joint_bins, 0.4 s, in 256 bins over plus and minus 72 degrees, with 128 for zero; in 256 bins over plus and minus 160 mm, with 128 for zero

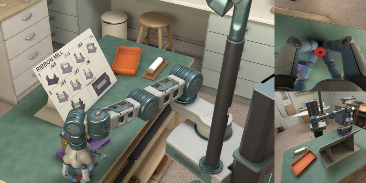R joints -5 -90 77 13 52 90 -33, 241 538 17, 0 0 -100, 25 97 0, 22, tips 0 -21 157, 21 0 156, 0 20 157, -20 0 157. Torso joints 509. Base. Camera -579 1028 1090, 59 -55 -59, -67 -74 2

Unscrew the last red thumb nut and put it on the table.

128 128 127 129 128 128 128 43 128 117 132 144 130 135 129 144 135 111 130 135 128 128 128 128
